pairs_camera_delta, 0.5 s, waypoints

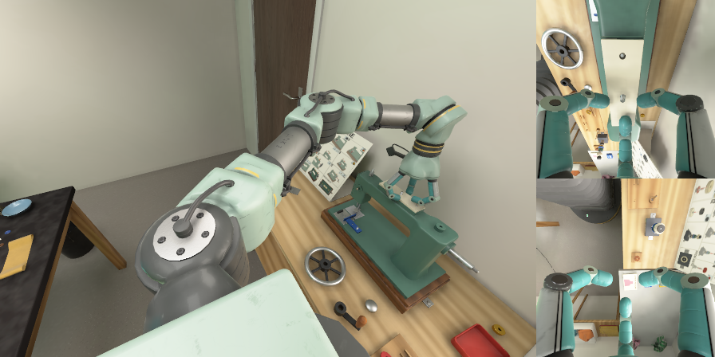R 402 416 -10, 1 76 65, 100 6 -7, 40, tips 0 -28 133, 24 14 133, -24 14 133. L 401 58 613, 6 83 55, 57 -48 66, 33, tips 0 25 134, 25 -18 133, -16 -9 128. Base. Head 65 41. Camera 707, 0 -76 -65

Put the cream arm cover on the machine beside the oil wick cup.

R: position x=+1 y=+0 z=+0 grip=+1 thumb thumb_x=+0 thumb_y=+0 thumb_z=+0 index index_x=+0 index_y=-1 index_z=+0 middle middle_x=+0 middle_y=+0 middle_z=-1 | L: position x=+0 y=+1 z=+1 rotation rx=+0.0 ry=+0.1 rz=+0.0 grip=+9 thumb thumb_x=+0 thumb_y=+5 thumb_z=+0 index index_x=+5 index_y=-2 index_z=+3 middle middle_x=-4 middle_y=-2 middle_z=+0 | base forward=+0 left=+0 turn_left=+0.0
